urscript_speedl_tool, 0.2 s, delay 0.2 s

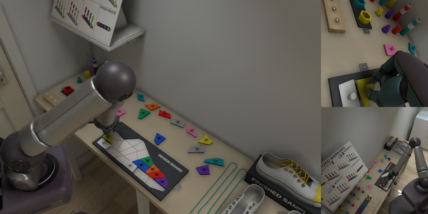R -225 910 785, 0 100 0, -9 0 100, 1, tips 15 34 124, 16 56 126, 6 44 64, -10 42 57, -21 41 52. Camera 955, 0 69 72, 100 -1 0

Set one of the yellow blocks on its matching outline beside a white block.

speedl(in_tool([-0.001, 0.009, 0.015, 0.00, 0.00, 0.18]), a=5)
rq_move(255)
set_thumb([0.000, 0.000, 0.000])
set_index([0.000, 0.000, 0.000])
set_middle([0.000, 0.000, 0.000])
set_ring([0.000, 0.000, 0.000])
set_little([0.000, 0.000, 0.000])
